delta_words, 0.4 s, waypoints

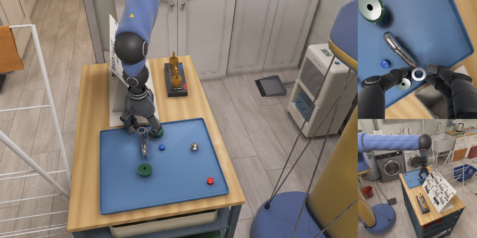R -131 790 776, -2 100 9, -87 -6 49, 45, tips 0 -35 177, 15 33 178, -15 33 178. Camera 837, 0 69 73, 100 0 0

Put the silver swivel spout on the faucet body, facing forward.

R right 1 down 4 tipaway 0 open 1t500500500i500500500m500499501
